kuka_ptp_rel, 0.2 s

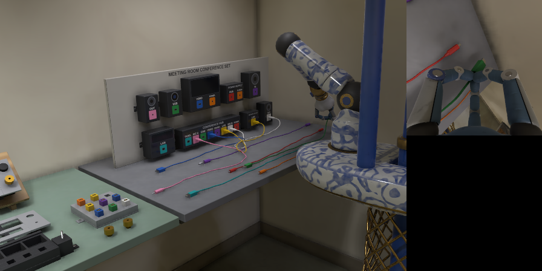R joints 0 55 -58 107 59 19 60, 400 -455 74, 3 -59 -81, -84 -45 30, 1, tips 0 -10 132, 5 3 130, -8 6 132. Torso joints 513. Base. Camera -556 1262 526, 71 -65 -26, -69 -73 -5

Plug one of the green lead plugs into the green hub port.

PTP_REL {A1 -5.96, A2 -5.53, A3 -0.06, A4 5.37, A5 -1.12, A6 -3.66, A7 -3.13}
GRIP(0.0)
SET_thumb({thumb_x 0.0, thumb_y 2.4, thumb_z -1.8})
SET_index({index_x -3.0, index_y -1.0, index_z -3.0})
SET_middle({middle_x 3.0, middle_y -1.9, middle_z -3.0})
